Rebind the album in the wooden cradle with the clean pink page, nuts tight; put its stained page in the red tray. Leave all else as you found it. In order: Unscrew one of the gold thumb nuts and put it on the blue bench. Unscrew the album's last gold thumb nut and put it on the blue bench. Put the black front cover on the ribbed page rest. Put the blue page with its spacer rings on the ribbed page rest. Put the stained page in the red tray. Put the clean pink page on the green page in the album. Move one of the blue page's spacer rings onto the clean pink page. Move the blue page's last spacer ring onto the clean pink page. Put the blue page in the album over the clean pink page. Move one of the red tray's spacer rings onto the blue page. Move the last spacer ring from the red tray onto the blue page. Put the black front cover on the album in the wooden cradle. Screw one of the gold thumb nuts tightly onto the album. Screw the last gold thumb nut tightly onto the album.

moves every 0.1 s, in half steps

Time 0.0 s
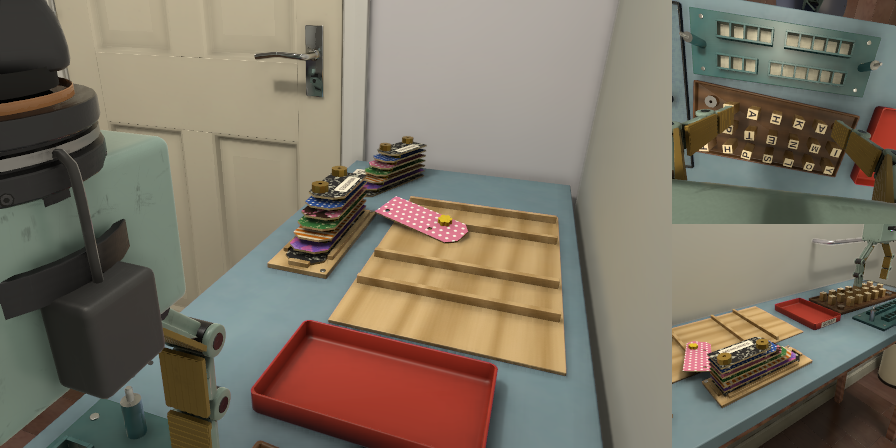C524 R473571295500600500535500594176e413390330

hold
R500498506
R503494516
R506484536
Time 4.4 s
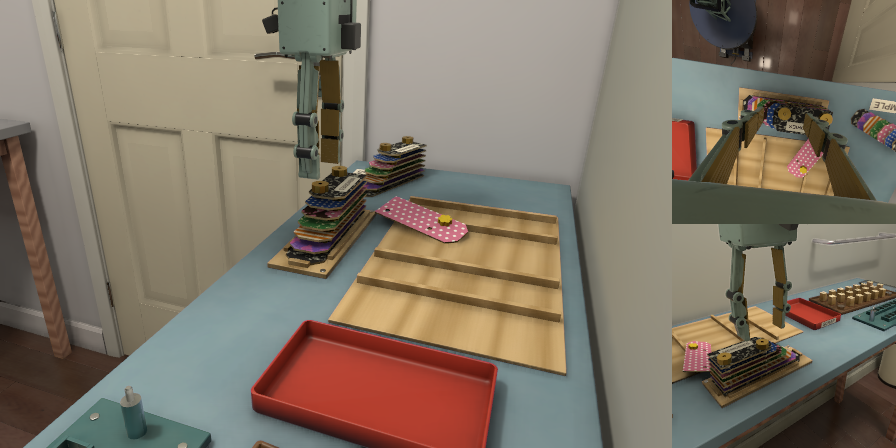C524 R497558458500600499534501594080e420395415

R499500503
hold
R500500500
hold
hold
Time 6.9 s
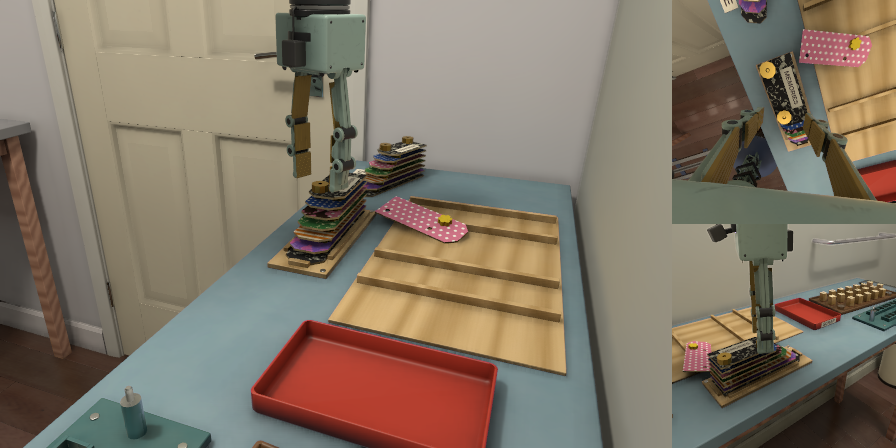C524 R497564458500600500567500426080e423397417

hold
R500500500
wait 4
R500504500
R502510499
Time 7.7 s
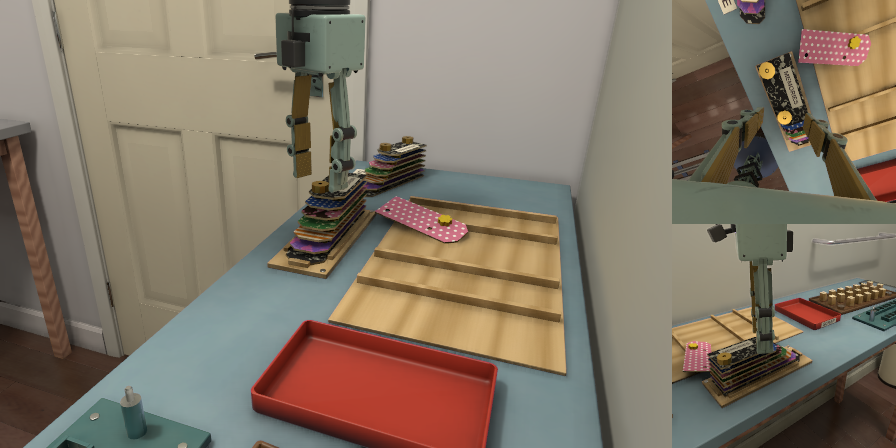C524 R497564458500600500567500426080e423397417

R502512499
R499510498
hold
R500502500
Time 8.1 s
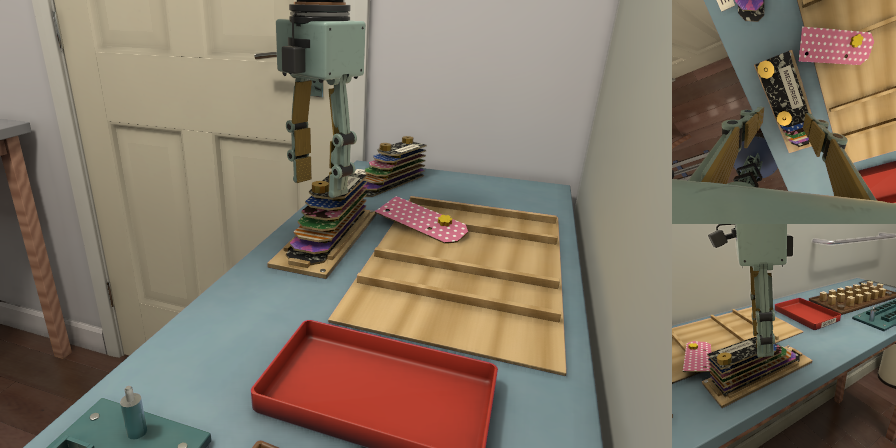C524 R497566458500600500567500426080e424398417

hold
R500500500500500500460
R500498500500500500460
R500498500500500500460
R500500500500500500460
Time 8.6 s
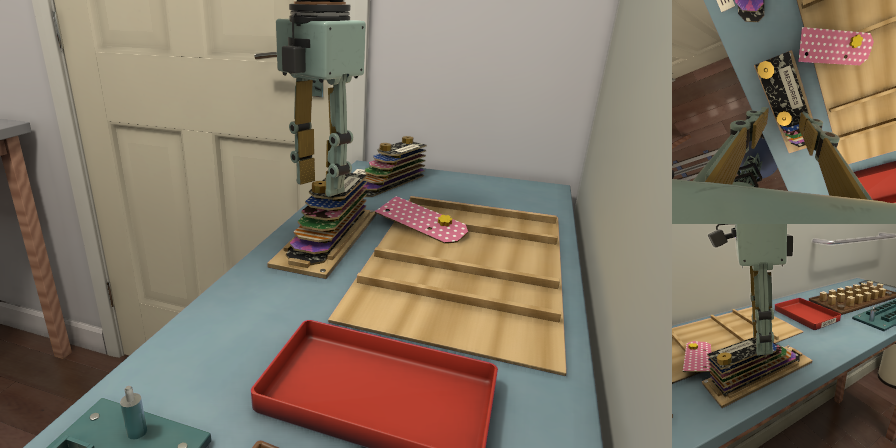C524 R497566458500600500567500426056e424398417

R500502500500500500461
hold
hold
R500500500
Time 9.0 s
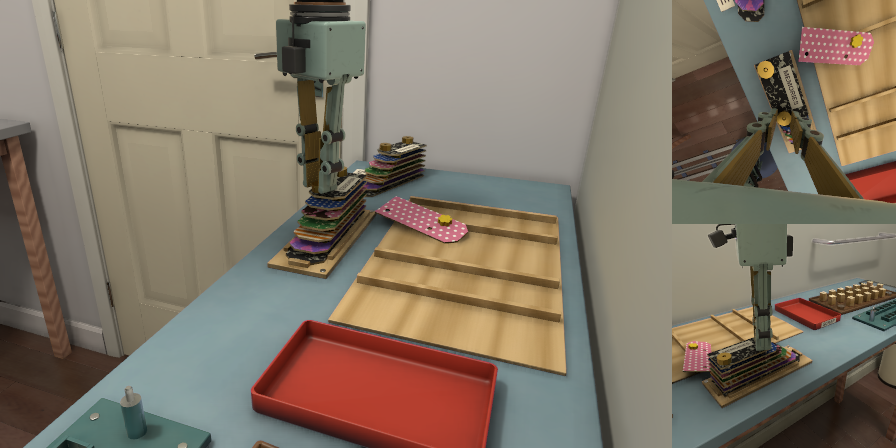C524 R497566458500600500567500426027e424398417

R500500500500496500500
R500500500500468500500
R500500500500436500500
R500500500500418500500
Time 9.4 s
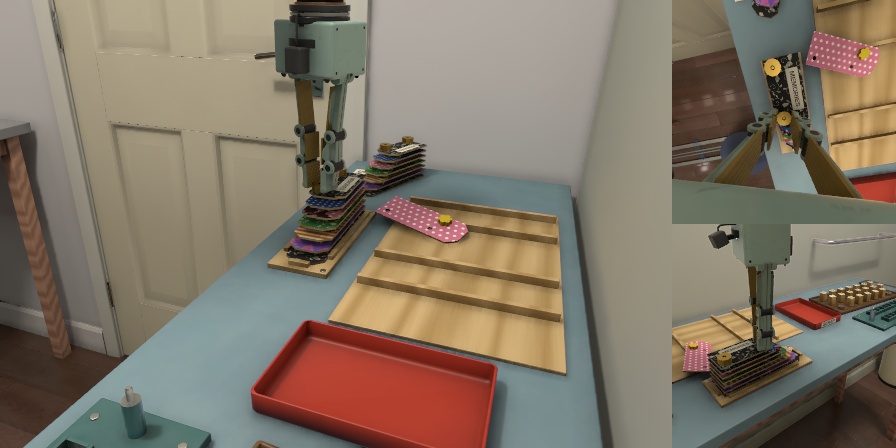C524 R497566458500600500582500442026e424398417

R500500500500414500500
R500500500500414500500
R500500500500414500500
R500500500500416500500
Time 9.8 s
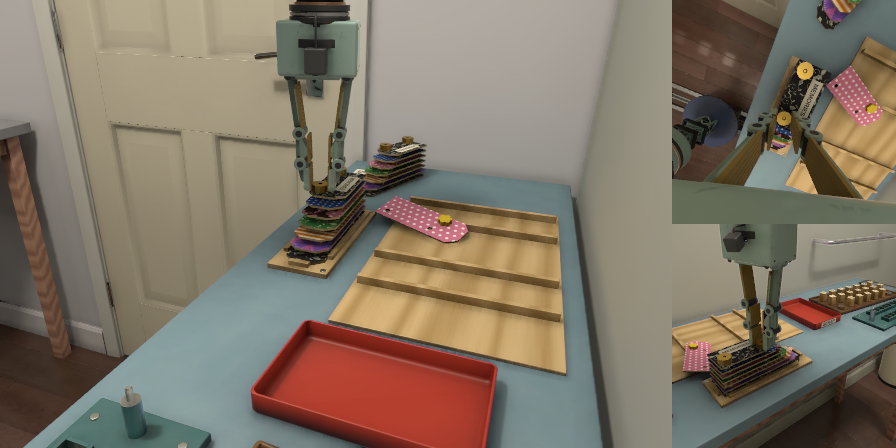C524 R497566458500600500600500500026e424398418

R500500500500416500500
R500500500500416500500
R500500500500414500500
R500500500500414500500
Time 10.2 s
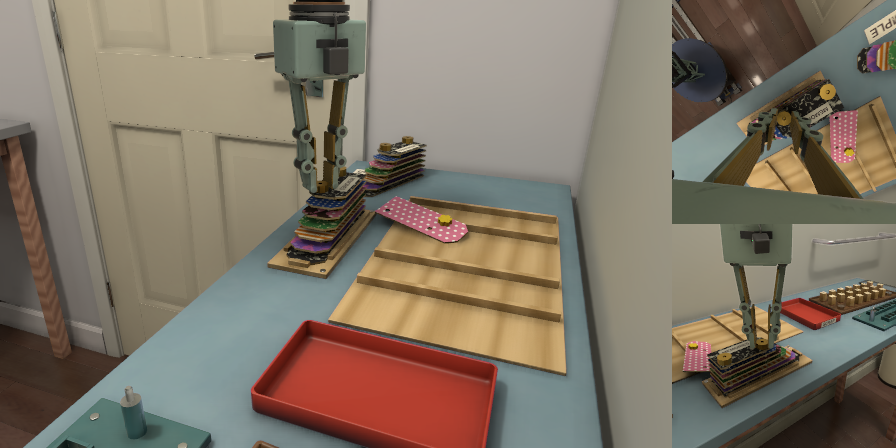C524 R497566458500600500582500557026e424398418

R500500500501416502500
R500500500501416502500
R500500500500416500500
R498500501500416500500
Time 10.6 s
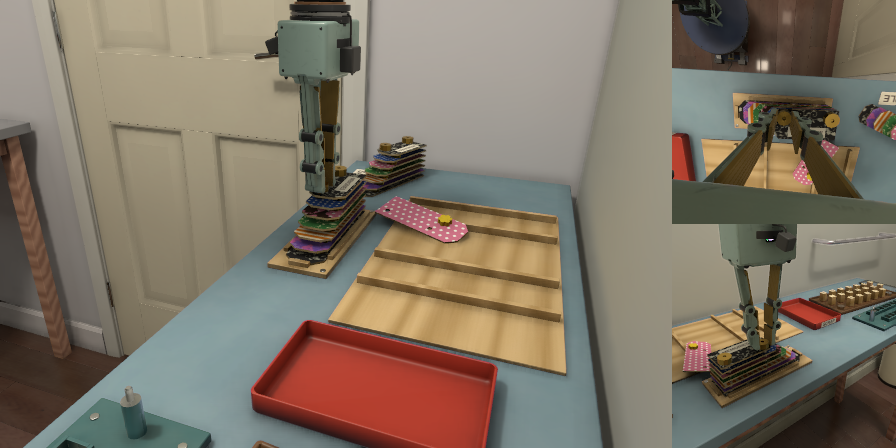C524 R497566458500600500535500594026e424398417

R498500501500416500500
R500500500501416502500
R500500500500416500500
R500500500500416500500
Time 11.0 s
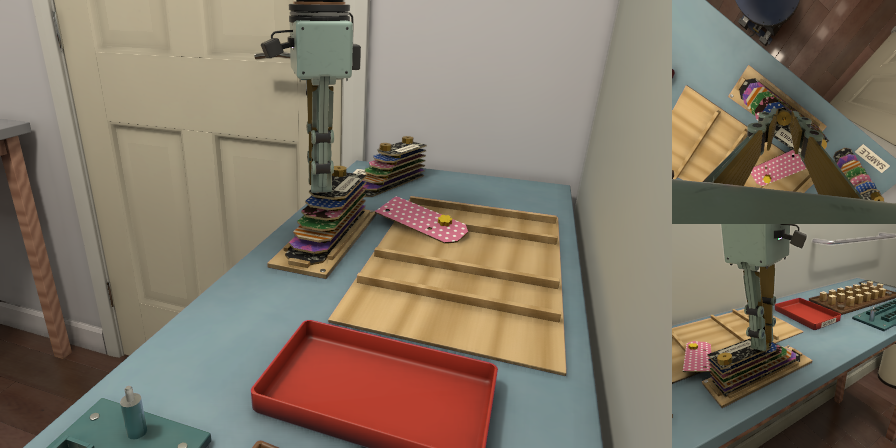C524 R497566458500600500483500599026e424398417

R500500500500416500500
R500500500500414500500
R500500500500414500500
R500500500500416500500
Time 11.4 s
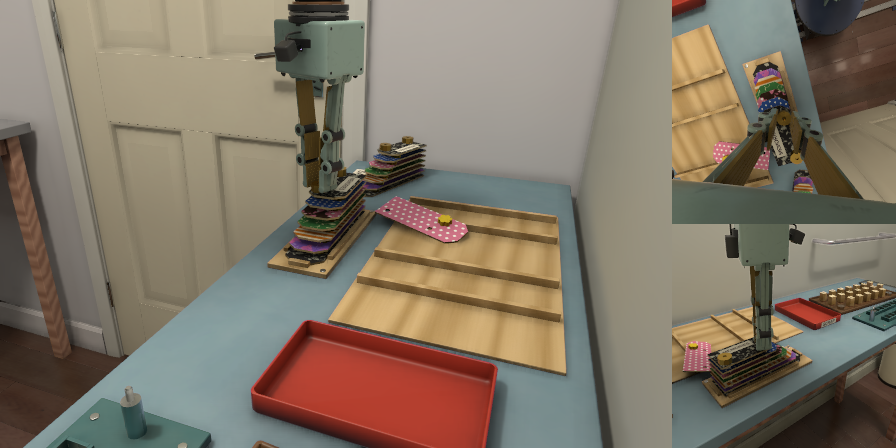C524 R497566458500600500424500565026e423398417

R502500499500416500500
R500500500500416500500
R500500500500416500500
R500500500500416500500
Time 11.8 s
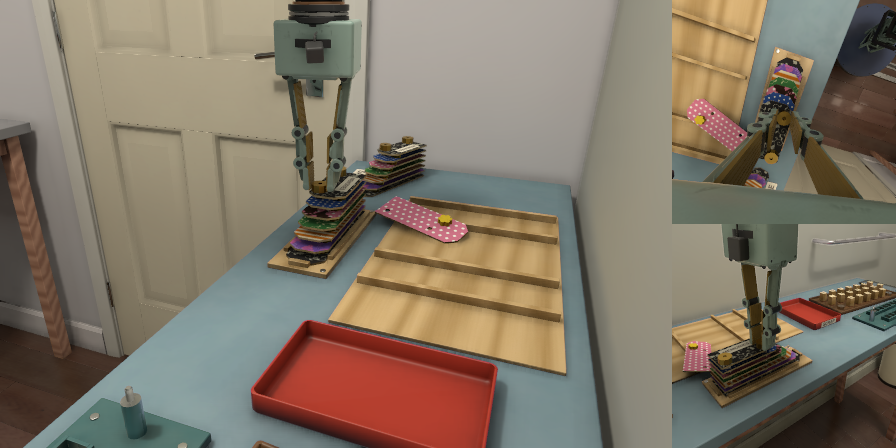C524 R497566458500600500401500511026e423398417

R500500500500416500500
R500500500500416500500
R500500500500416500500
R500500500500416500500
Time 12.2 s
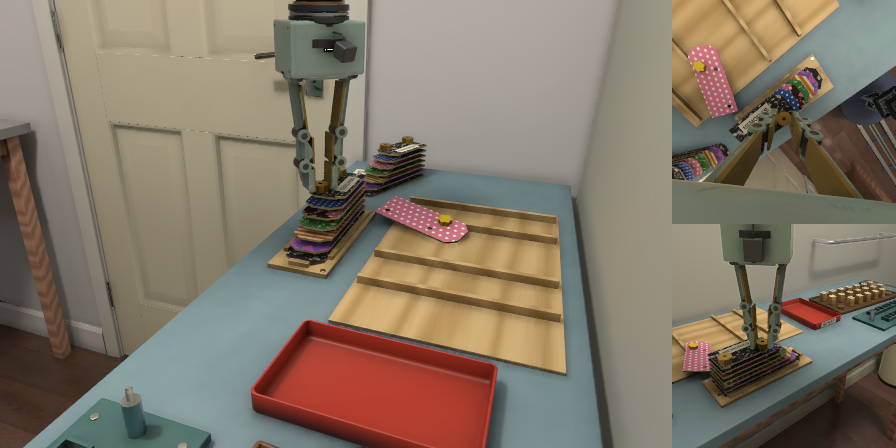C524 R497566458500600500409500459026e424398417

R500500500500416500500
R500500500500416500500
R500500500500416500500
R501500502500416500500
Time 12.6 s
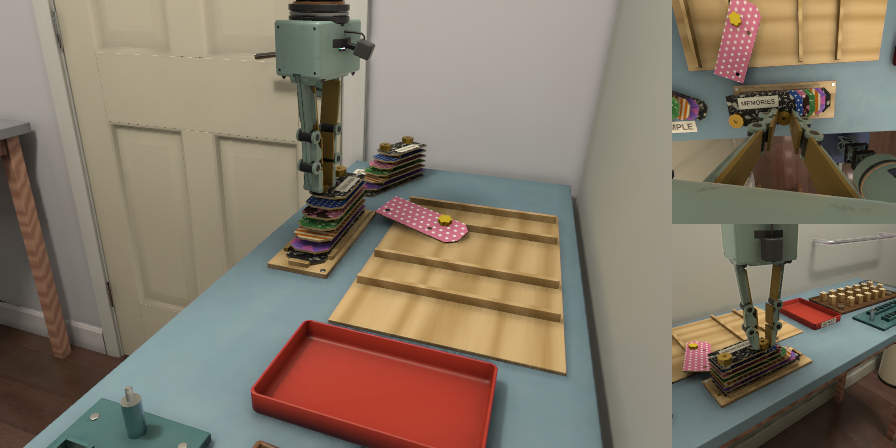C524 R497566458500600500448500414026e424398417

R501500502500414500500
R500500500500416500500
R499500498500416500500
R500500500500436500500
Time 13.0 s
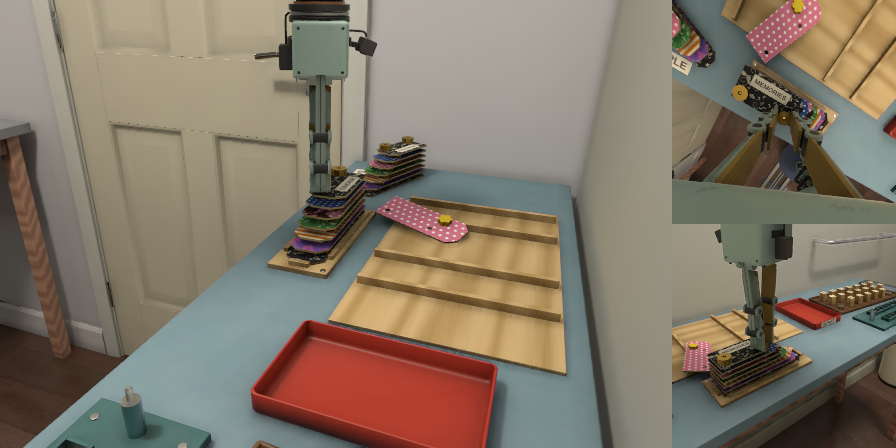C524 R497566458500600500514500401026e424398417

hold
R500500500500494500500
hold
R500500500500500500511
hold
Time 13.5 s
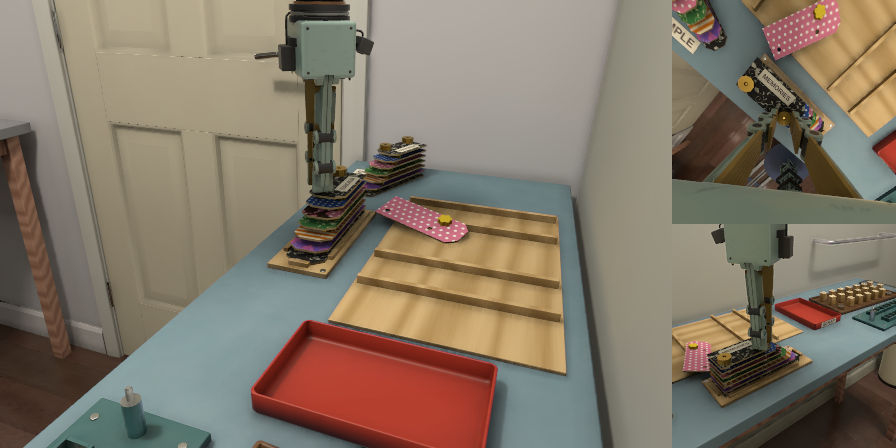C524 R497566458500600500527500404026e424398417

hold
hold
hold
R500500500500520500500
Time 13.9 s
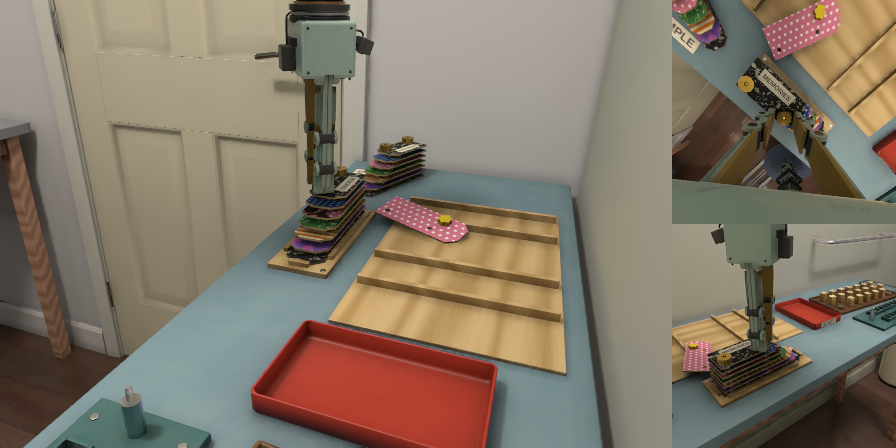C524 R497566458500600500527500404037e424398417

R500500500500554500500
R500500500500578500500
R500500500500584500500
R500500500500584500500
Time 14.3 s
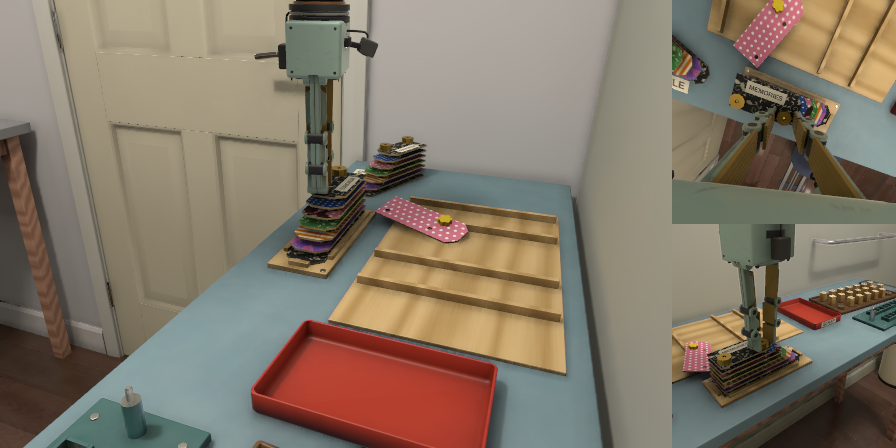C524 R497566458500600500488500401037e424398417

R500500500500584500500
R500500500500584500500
R500500500500584500500
R500500500498584501500
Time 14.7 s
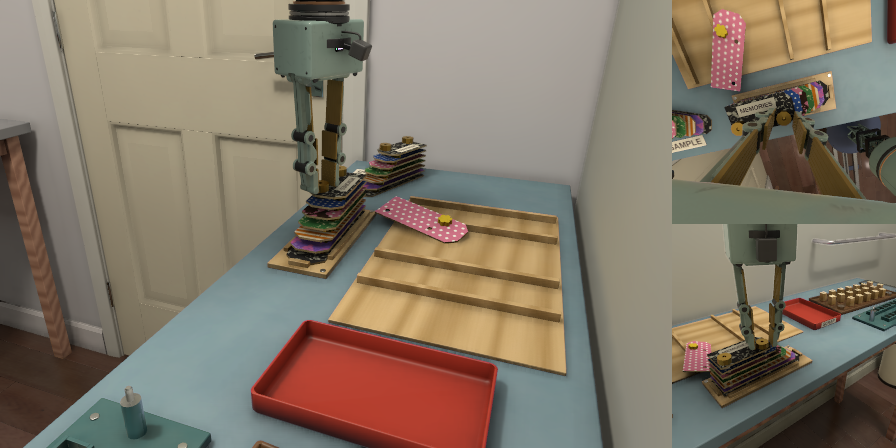C524 R497566458500600500434500425037e424398417

R500500500498584501500
R500500500500584500500
R499500498500584500500
R500500500500584500500
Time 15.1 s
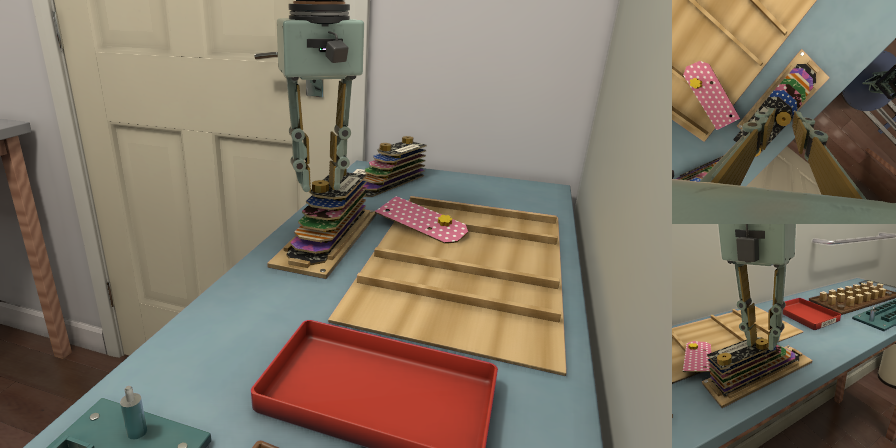C524 R497566458500600500403500476037e424398417

R501500502500584500500
R500500500500584500500
R499500498500584500500
R500500500500584500500
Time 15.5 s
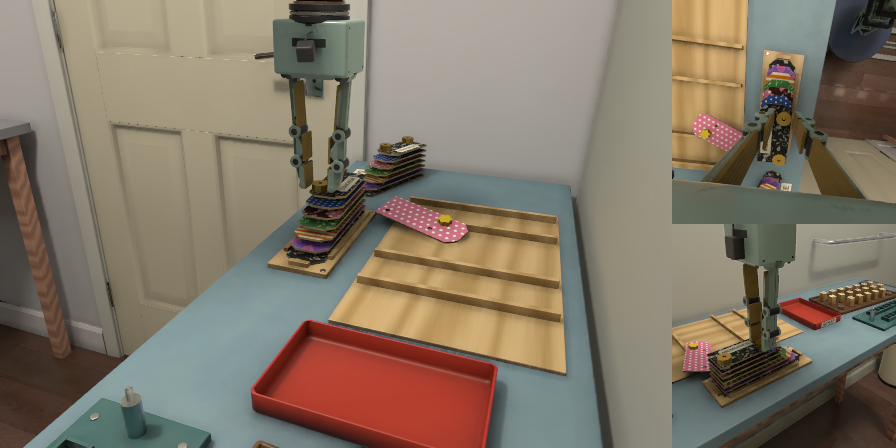C524 R497566458500600500407500536037e424398417

R500500500500584500500
R500500500500586500500
R500500500500586500500
R500500500500584500500
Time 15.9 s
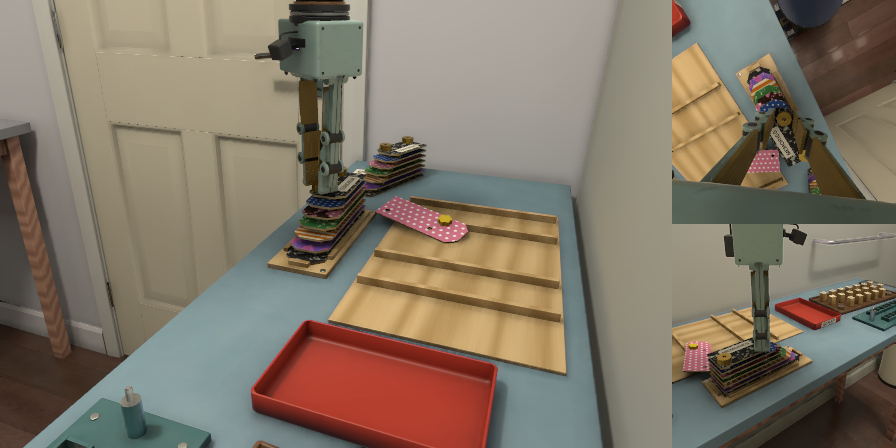C524 R497566458500600500451500587037e424398417

R500500500500582500500
R500500500500584500500
R500500500500584500500
R500500500500584500500
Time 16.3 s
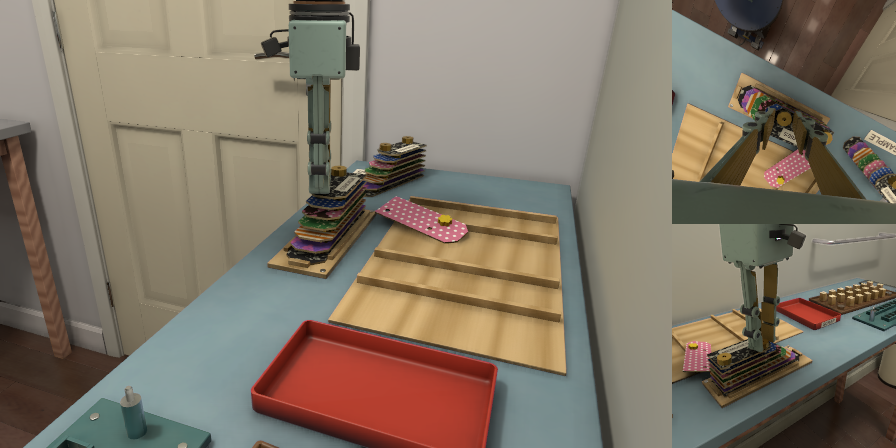C524 R497566458500600500509500600037e424398417

R500500500500584500500
R500500500500584500500
R500500500500584500500
R500500500500584500500
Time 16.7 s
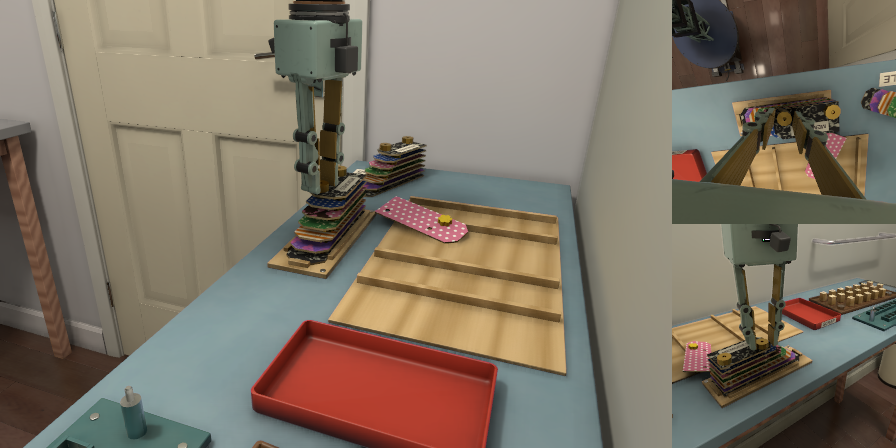C524 R497566458500600500564500577037e424398417

R500500500500584500500
R500500500500584500500
R500500500500584500500
R500500500500584500500
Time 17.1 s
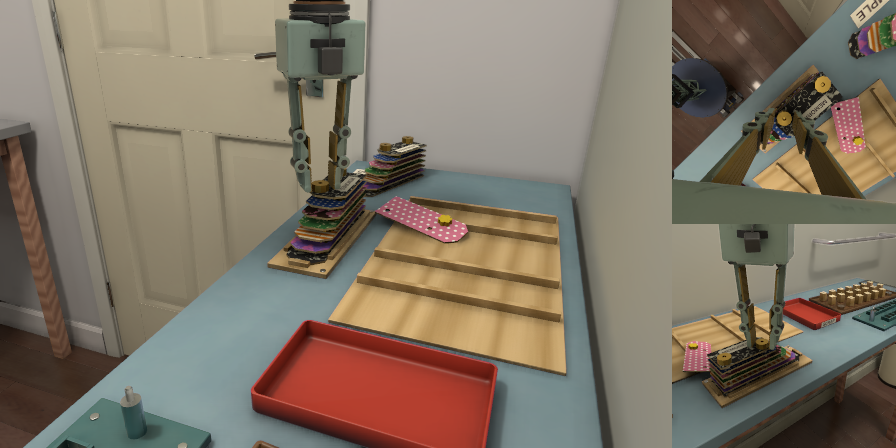C524 R497566458500600500596500526037e424398417

R500500500500584500500
R500500500500584500500
R500500500500584500500
R500500500500584500500
